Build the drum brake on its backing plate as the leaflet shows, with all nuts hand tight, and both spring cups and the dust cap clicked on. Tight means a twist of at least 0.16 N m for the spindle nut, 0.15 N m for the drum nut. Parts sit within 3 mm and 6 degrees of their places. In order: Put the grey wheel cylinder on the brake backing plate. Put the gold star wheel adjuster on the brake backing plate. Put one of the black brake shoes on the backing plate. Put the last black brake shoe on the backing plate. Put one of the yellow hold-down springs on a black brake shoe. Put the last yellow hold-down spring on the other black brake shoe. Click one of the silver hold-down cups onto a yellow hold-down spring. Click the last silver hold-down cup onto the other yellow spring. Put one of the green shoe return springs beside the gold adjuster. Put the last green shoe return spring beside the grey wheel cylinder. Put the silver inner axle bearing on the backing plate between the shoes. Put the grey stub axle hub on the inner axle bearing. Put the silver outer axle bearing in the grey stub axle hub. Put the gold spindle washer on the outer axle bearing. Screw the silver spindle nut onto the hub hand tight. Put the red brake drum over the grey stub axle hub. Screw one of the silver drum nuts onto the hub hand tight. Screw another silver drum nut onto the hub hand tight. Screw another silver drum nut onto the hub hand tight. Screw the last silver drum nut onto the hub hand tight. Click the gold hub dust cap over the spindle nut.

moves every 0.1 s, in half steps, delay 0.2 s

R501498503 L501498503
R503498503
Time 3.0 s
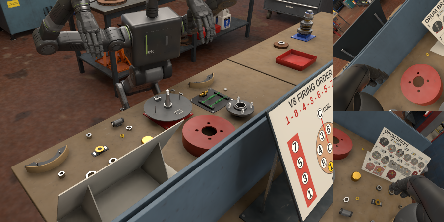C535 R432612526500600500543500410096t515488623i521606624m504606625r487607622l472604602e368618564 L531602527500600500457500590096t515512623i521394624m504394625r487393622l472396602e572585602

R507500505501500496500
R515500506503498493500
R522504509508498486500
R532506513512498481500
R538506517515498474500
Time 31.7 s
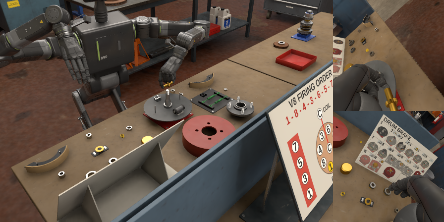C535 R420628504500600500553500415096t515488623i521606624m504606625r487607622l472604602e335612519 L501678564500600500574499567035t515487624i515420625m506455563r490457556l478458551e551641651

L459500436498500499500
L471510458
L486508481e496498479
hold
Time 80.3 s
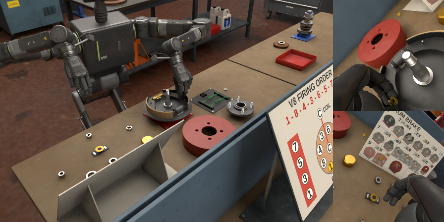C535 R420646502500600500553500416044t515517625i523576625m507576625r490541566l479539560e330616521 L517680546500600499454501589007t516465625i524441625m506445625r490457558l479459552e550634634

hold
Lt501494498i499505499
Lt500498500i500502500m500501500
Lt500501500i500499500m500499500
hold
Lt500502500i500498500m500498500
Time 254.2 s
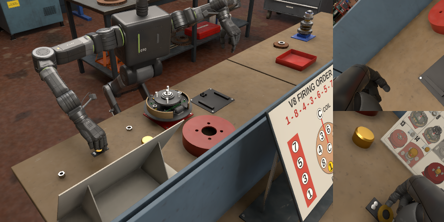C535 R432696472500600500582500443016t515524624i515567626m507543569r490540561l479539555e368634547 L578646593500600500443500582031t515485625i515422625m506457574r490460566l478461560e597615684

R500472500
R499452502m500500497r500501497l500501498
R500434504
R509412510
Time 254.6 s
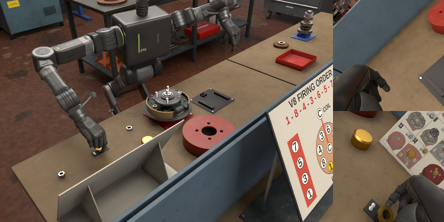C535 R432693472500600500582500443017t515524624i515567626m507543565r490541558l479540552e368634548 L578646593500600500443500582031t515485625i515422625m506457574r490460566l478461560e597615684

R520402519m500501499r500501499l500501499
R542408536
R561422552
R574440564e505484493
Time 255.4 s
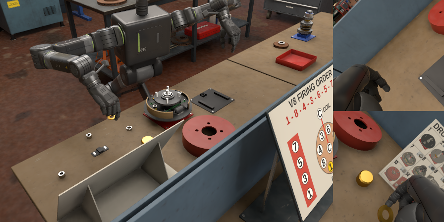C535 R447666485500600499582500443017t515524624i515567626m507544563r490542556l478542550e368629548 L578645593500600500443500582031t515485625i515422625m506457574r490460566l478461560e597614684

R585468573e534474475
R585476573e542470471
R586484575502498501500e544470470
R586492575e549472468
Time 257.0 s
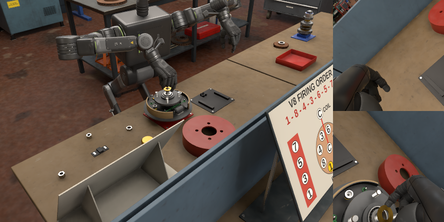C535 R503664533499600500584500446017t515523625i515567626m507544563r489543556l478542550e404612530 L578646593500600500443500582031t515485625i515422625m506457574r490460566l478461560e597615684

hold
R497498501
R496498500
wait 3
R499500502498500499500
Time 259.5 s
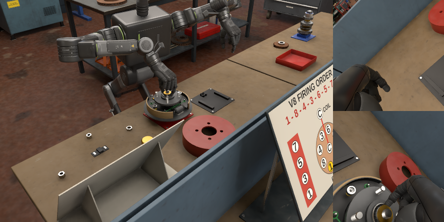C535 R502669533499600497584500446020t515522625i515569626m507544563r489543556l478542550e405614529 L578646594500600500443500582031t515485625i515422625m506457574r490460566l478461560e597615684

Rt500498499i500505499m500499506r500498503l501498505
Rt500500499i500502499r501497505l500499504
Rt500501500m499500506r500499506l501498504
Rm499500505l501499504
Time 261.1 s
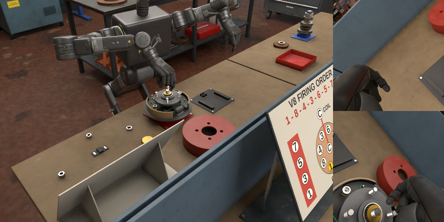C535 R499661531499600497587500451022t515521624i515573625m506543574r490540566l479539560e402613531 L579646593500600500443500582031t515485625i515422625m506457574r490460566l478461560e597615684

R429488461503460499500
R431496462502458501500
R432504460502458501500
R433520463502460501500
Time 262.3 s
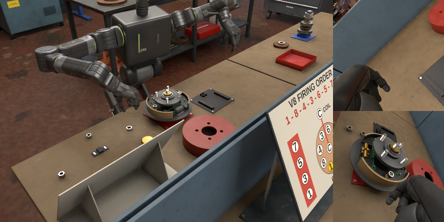C535 R460676508500600501596500529023t515520624i515573625m506543574r490540566l479539560e375629541 L578646593500600500443500582031t515485625i515422625m506457574r490460566l478461560e597615684

R496560499
R500530500
hold
hold
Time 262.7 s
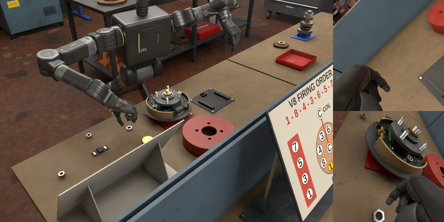C535 R458692507500600501594500534023t515520624i515573625m506543574r490540566l479539560e376633541 L578646593500600500443500582031t515485625i515422625m506457574r490460566l478461560e597615684

hold
R499498502
hold
R501504503
R501508503
R501510503
R500510500498500499500
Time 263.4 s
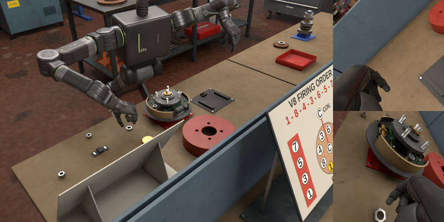C535 R458692507500600500594500534023t515520624i515573625m506543574r490540566l479539560e376634541 L578646593500600500443500582031t515485625i515422625m506457574r490460566l478461560e597615684

R500510500
R499510502
R499510502
R501512503
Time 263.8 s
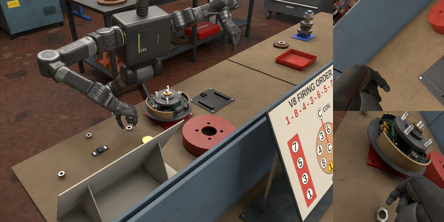C535 R458695507500600500594500534023t515520624i515573625m506543574r490540566l479539560e376635541 L578646593500600500443500582031t515485625i515422625m506457574r490460566l478461560e597615684

R501512503
R499510502
R500508500
R499498502t500502500i500499500
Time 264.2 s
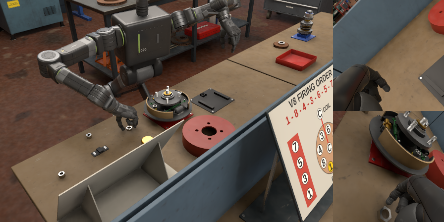C535 R458698507500600500594500534023t515520624i515573625m506543574r490540566l479539560e376635541 L578646593500600500443500582031t515485625i515422625m506457574r490460566l478461560e597615684

Rt500506499i500495499m500500498r500500498l500500499
Rt501510498i501490498m500500497r500500497l501500497
R500498500t501510498i501490498m500500497r500500497
Rm500500497r500500497l501501497
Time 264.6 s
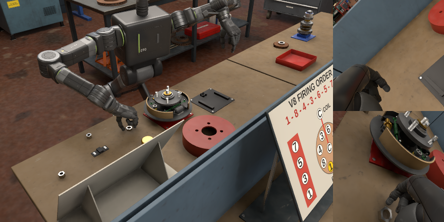C535 R458698507500600500594500534020t515522624i515571625m506543574r490540566l479539559e376635541 L578646594500600500443500582031t515485625i515422625m506457574r490460566l478461560e597615684

Rt500506500i500495500m500500497r500500497l501501497
Rt500501501i500499501m500500497r500500497
Rt500505499i500495499m500500497r500500497l500500498
R500500500m500500497r500501497l500500498
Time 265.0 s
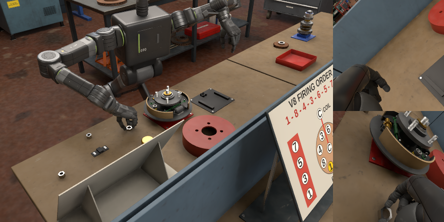C535 R458698507500600500594500534010t516529623i516565624m506543569r490540562l479540555e376635541 L578646593500600500443500582031t515485625i515422625m506457574r490460566l478461560e597615684

Rt500509498i501491498m500500497l500500498
Rm500500497r500501498l500501498
R499500502m500501498
Rt500509498r499501499
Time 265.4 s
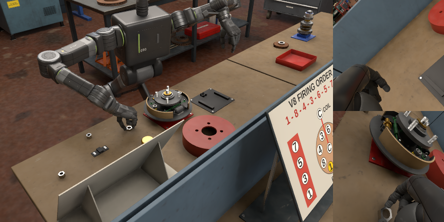C535 R458698507500600500594500534010t516529623i516564624m506543565r490541558l479540553e376635541 L578646593500600500443500582031t515485625i515422625m506457574r490460566l478461560e597615684

Rm500501499r499501499l500501499
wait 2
R499488502
R499476502
R500456500
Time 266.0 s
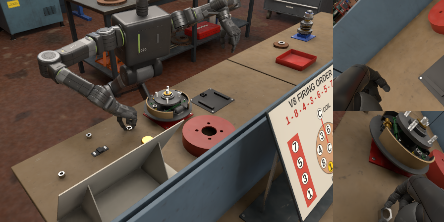C535 R458698507501600500594500534010t515530623i516564625m506545563r490542556l478542551e376635541 L578646593500600500443500582031t515485625i515422625m506457574r490460566l478461560e597615684

R502440501t501509498i501490497r500501499
R507418505500498500500
R515402510499494502500
R532400522499486502500
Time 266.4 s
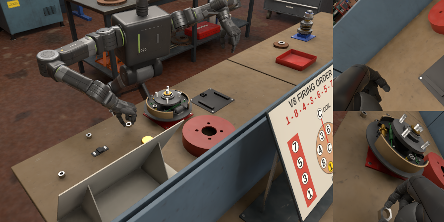C535 R458691507501600499594500534010t515530624i516564625m506545563r490542556l478542551e375634541 L578646593500600500443500582031t515485625i515422625m506457574r490460566l478461560e597615684

R550408531500478500500e538468474
R566420539502472501500
R575432545502468501500
R581446550502466501500
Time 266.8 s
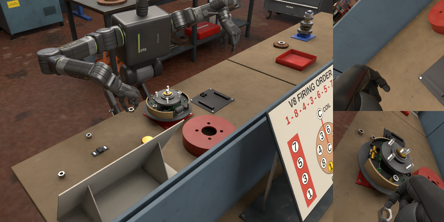C535 R464672510500600499591500542010t515530624i515564625m506545563r490543556l478542551e379630538 L578646593500600500443500582031t515485625i515422625m506457574r490460566l478461560e597615684

R585454551500464500500
R586468554500462500500e586472468
R586484554500462500500
R584496553500462500500
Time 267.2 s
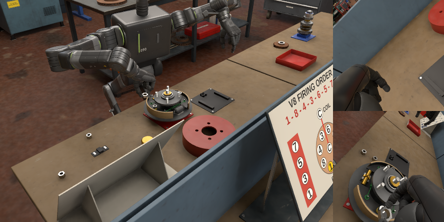C535 R480661520500600500579500562010t515530624i515564625m506545563r490543556l478542551e394624531 L578646593500600500443500582031t515485625i515422625m506457574r490460566l478461560e597614684

R578506548500466500500
R559516536501474498500
R537522526501484498500
R514516512501492498500
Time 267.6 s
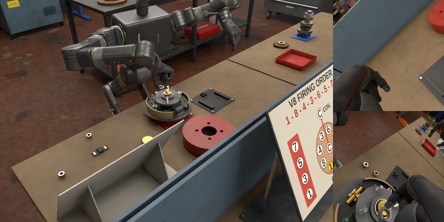C535 R497659530499600500560501580010t515530624i515564625m506545563r490543556l478542551e412622526 L578646593500600500443500582031t515485625i515422625m506457574r490460566l478461560e597614684

hold
hold
hold
hold
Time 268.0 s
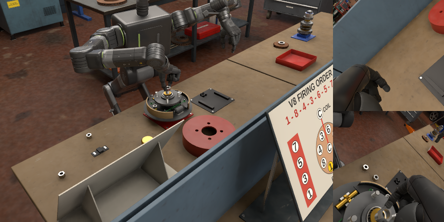C535 R502663533500600500554500584010t515530624i515564625m506545563r490543556l478542551e418623525 L578646593500600500443500582031t515485625i515422625m506457574r490460566l478461560e597614684

hold
R497502501
R497504501e500496500
R497508501499500502500
R497508501
R497510501
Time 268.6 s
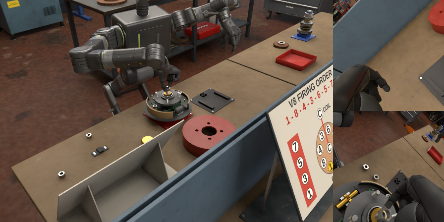C535 R502663533500600500554500584010t515530624i515564625m506545563r490543556l478542551e417623525 L578646594500600500443500582031t515485625i515422625m506457574r490460566l478461560e597615684

R497512501
R497508501
hold
R497498501
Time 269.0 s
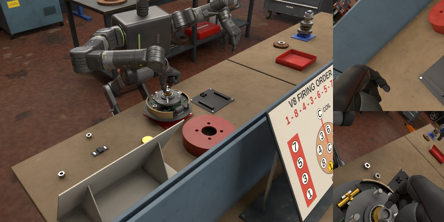C535 R502665533499600500554501584010t515529624i515564624m506545563r490543556l478542551e417624525 L578646594500600500443500582031t515485625i515422625m506457574r490460566l478461560e597615684

hold
hold
hold
hold
hold
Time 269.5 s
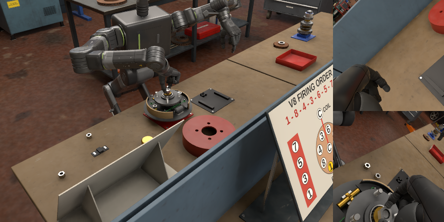C535 R502665533499600500554501584010t515529624i515564624m506545563r490543556l478542551e417624525 L578646593500600500443500582031t515485625i515422625m506457574r490460566l478461560e597615684

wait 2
R499500502
hold
R497502501
R497502501500508500500
R499502502500516500500
R500500500498522499500
R498500499498522499500
R497502501501524498500
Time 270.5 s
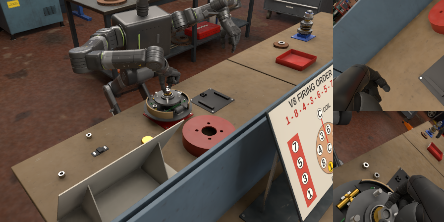C535 R502666533499600500558501581010t515529624i516563624m506545563r490543556l478542551e416624525 L578646594500600500443500582031t515485625i515422625m506457574r490460566l478461560e597615684

R500502500501528498500
R500500500500530500500
R499500502500532500500
R499502502500530500500
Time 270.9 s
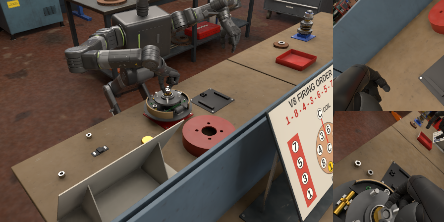C535 R502666533500600500571500571010t515529624i516563624m506545563r490543556l478542551e412624526 L578646594500600500443500582031t515485625i515422625m506457574r490460566l478461560e597615684

R498502499500526500500
R498500499500524500500
R500500500500522500500
R500500500501516498500
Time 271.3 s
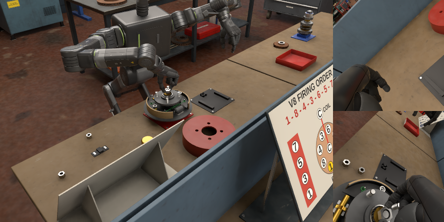C535 R502666533499600500583501555010t515529624i516563624m506545563r490543556l478542551e408623527 L578646594500600500443500582031t515485625i515422625m506457574r490460566l478461560e597615684

Rt502511497i501492498
hold
hold
Rt501506499i501495499
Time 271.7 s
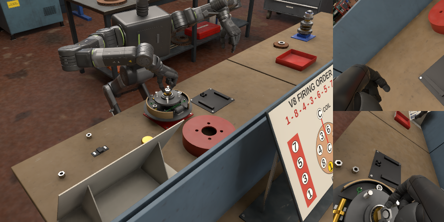C535 R502665533500600501589500546010t515529624i516563624m506545563r490543556l478542551e406622527 L578646594500600500443500582031t515485625i515422625m506457574r490460566l478461560e597615684

Rt500501500i500499500
Rt500499500i500501500
Rt500499500i500501500
Rt500499500i500501500
hold
R497498501498500499500
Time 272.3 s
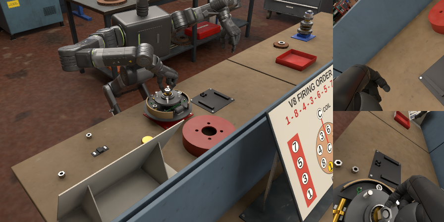C535 R502666533500600501589500546013t515528624i516565625m506545563r490543556l478542551e406623527 L578646593500600500443500582031t515485625i515422625m506457574r490460566l478461560e597615684

hold
R494498500498500499500
R490498498
R487498490i500499500
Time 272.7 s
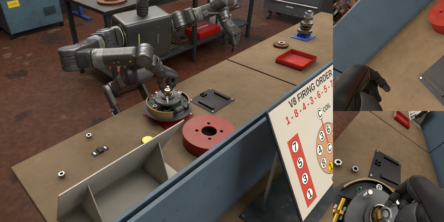C535 R502666533500600500589500546013t515527624i516566625m506545563r490543556l478542551e406623527 L578646593500600500443500582031t515485625i515422625m506457574r490460566l478461560e597615684

R490498477
R488500465i500496499
R478500468i501492498
R465500480i501490498
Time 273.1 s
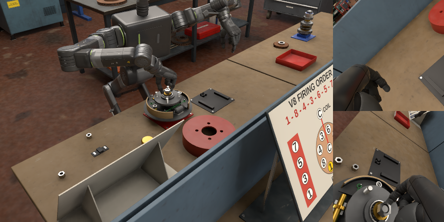C535 R501666530500600500589500546016t515527624i515572626m506545563r490543556l478542551e404623527 L579646594500600500443500582031t515485625i515422625m506457574r490460566l478461560e597615684

R458498503i502490498
R463498524i502491498e465498512
R477498542e479492509
R498498542t500499500i500501500m500500501r500500501
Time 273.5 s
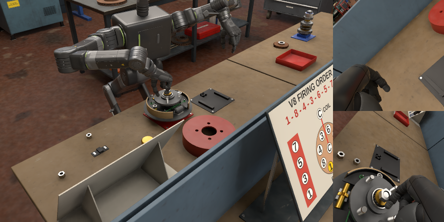C535 R495666527500600499589500546011t515527624i516562624m506545563r490543556l478542551e400625528 L578646593500600500443500582031t515485625i515422625m506457574r490460566l478461560e597615684

R517500533i499505502m500500502r500499502l500499501
R530500516t500498500i499507502m500499507r500498506l500498505
R536498497i499506501m500499505r500499504l500499504
R532498478i499506501r500498504
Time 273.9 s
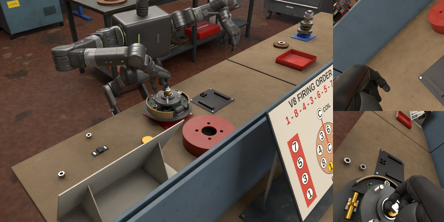C535 R495666534500600499589500546013t515526624i516563624m506544564r490542557l478541551e398623529 L578646594500600500443500582031t515485625i515422625m506457574r490460566l478461560e597615684

R520498461i498507501m500500502r500499503l501500502
R503500454i498502500m500500504r500500502
R481500462i499498499r500500502
R465498480i499495499l500500502
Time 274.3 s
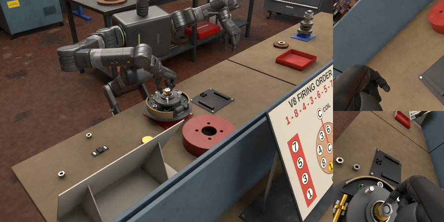C535 R501666530500600500589500546019t515525624i515574626m506543570r490540563l478540556e404623528 L579646594500600500443500582031t515485625i515422625m506457574r490460566l478461560e597615684

R460498503i500495500r500500501
R464498525i501493500e465498512
R476500544l500499501e475496509
R494500552i500498500e492496503
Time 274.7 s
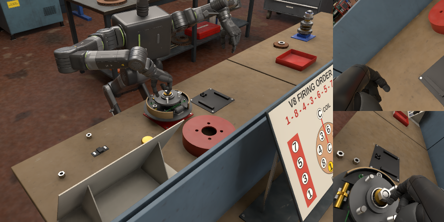C535 R495666526501600499589500545018t515525624i514571626m507543572r490540564l478540558e401625528 L579646593500600500443500582031t515485625i515422625m506457574r490460566l478461560e597615684

R519502540i500502500e515494495
R533500520i500504500
R536500495i500504500m500500501l501500500
R533498477i499506501
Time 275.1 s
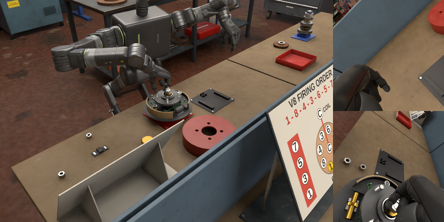C535 R494666533500600499589500546014t515525624i515565625m507544572r490540564l478539559e398624529 L578645594500600500443500582031t515485625i515422625m506457574r490460566l478461560e597615684

R520498461i498507502
R503500456
R480500464i499497500
R465498480i499495499
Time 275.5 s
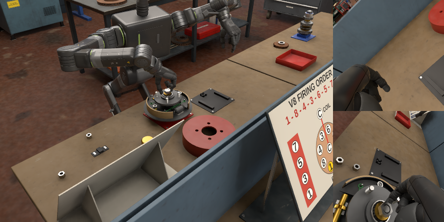C535 R501666530500600500589500546019t515525624i515574626m507544573r490540564l479539559e404623528 L579646594500600500443500582031t515485625i515422625m506457574r490460566l478461560e597615684

R458498503i500494499
R464498525i501493499
R478498545i501492499
R497500551e492494503
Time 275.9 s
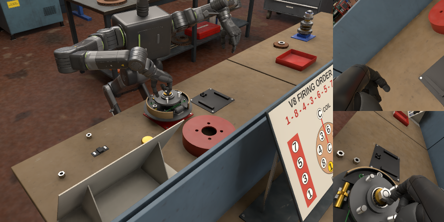C535 R496667526501600499589500545019t515525624i514574626m507544573r490540564l479539559e400625528 L579646593500600500443500582031t515485625i515422625m506457574r490460566l478461560e597615684

R519500540i500503500e514486497
R531500519i500505500e527492491
R536500495i500504500r500500501e537494489
R533500477i499506501
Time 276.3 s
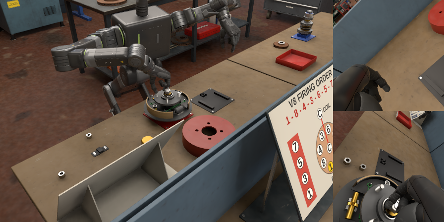C535 R495667534500600500589500546014t515524624i516563624m507544573r490540564l479539559e398624529 L578645594500600500443500582031t515485625i515422625m506457574r490460566l478461560e597615684

R520498461i498507502
R501500455
R480500464i499498500
R466498482i499495499
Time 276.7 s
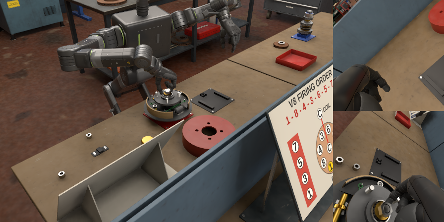C535 R501667530500600500589500546019t515525624i515574626m507544573r490540565l479539559e404623528 L579646594500600500443500582031t515485625i515422625m506457574r490460566l478461560e597615684

R459498505i500494499
R463498524i501493499
R473498545i502488499
R486498561i503483498
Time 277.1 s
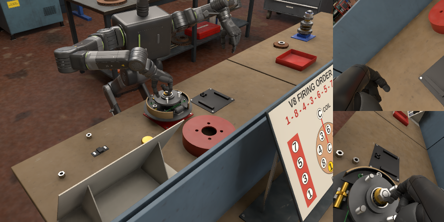C535 R496667525501600499590500545022t515525624i513579626m507544573r490540565l479539559e401624528 L579646593500600500443500582031t515485625i515422625m506457574r490460566l478461560e597615684

R501500567i503480498
R512500563i504480497
R492492510498500499500t500498500i504483497 B500500500
Ri504477496
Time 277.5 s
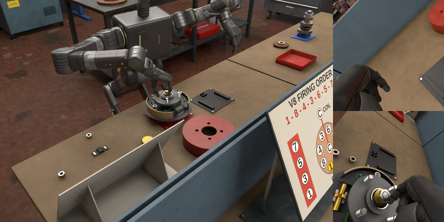C535 R497667527502600497592499540022t515525624i513579627m507543573r490540565l479539559e397624529 L579646592500600501443499582031t515485625i515422625m506457574r490460566l478461560e597615685

Ri502478495
Ri501469494
Ri502467493
Ri504467493
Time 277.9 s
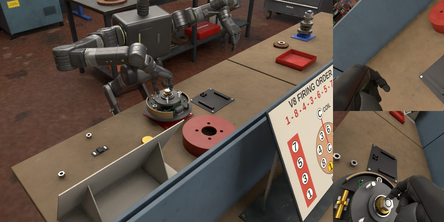C535 R497666530503600495592499540026t515523624i515584626m507544573r490540565l479539559e398624529 L579646595500600500443500582031t515485625i515422625m506457574r490460566l478461560e597615685

Ri504476493
Ri500503501
R501498503500498500500i498516505m500500501l500500501
R503500499i498518506r500500501
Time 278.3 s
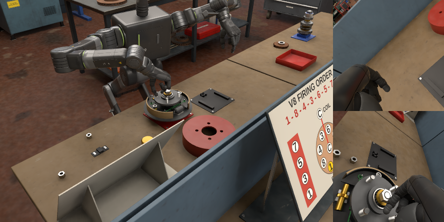C535 R495666527503600495592499540009t515523624i518550619m507544573r490540565l479539559e397625529 L578645593500600500443500582031t515485625i515422625m506457574r490460566l478461560e597615684

Ri498512503
Ri498512503
Ri498513502 L499498502
Ri498514502
